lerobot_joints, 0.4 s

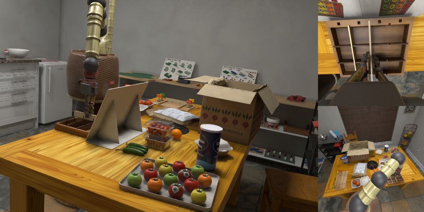R joints 47 64 3 86 0 28 -56, 474 -481 859, -1 0 -100, 15 -99 0, 4. Torso joints 409. Base. Camera 1622 -1582 1302, -52 83 -22, 83 55 11
{"j1.pos": 47.3, "j2.pos": 63.9, "j3.pos": 3.0, "j4.pos": 85.5, "j5.pos": -0.1, "j6.pos": 27.6, "j7.pos": -56.0, "grip.pos": 3, "t1.pos": 408.5, "forward.pos": 0.0, "left.pos": 0.0, "turn_left.pos": 0.0}

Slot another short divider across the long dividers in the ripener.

{"j1.pos": 47.4, "j2.pos": 64.9, "j3.pos": 3.3, "j4.pos": 84.8, "j5.pos": -0.1, "j6.pos": 27.1, "j7.pos": -56.0, "grip.pos": 0, "t1.pos": 408.5, "forward.pos": 0.0, "left.pos": 0.2, "turn_left.pos": 0.0}
